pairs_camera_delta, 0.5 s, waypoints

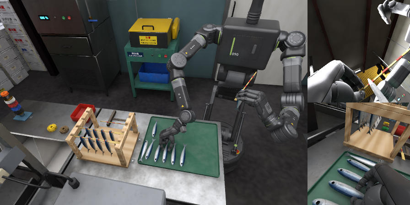R 67 255 974, -1 95 31, -98 -7 16, 7, tips 16 31 124, 15 61 125, 6 44 69, -9 40 61, -21 40 55. L 392 -33 798, -67 -32 67, 11 85 52, 0, tips 14 -40 124, 20 -54 125, 4 -52 125, -12 -50 121, -27 -51 109. Base. Camera 876, -7 -73 -68

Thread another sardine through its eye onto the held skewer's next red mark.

R: position x=+59 y=-54 z=-13 rotation rx=+1.1 ry=+3.0 rz=-19.0 grip=-7 thumb thumb_x=+0 thumb_y=+11 thumb_z=-3 index index_x=+2 index_y=-10 index_z=-3 middle middle_x=+0 middle_y=+0 middle_z=-6 ring ring_x=+0 ring_y=+1 ring_z=-4 little little_x=+0 little_y=+1 little_z=-4 | L: position x=+0 y=+0 z=+0 thumb thumb_x=-1 thumb_y=-22 thumb_z=-10 index index_x=+0 index_y=+12 index_z=-5 middle middle_x=+1 middle_y=+8 middle_z=-5 ring ring_x=+0 ring_y=+1 ring_z=-1 little little_x=+0 little_y=+0 little_z=+0 | base forward=+0 left=+0 turn_left=+0.0
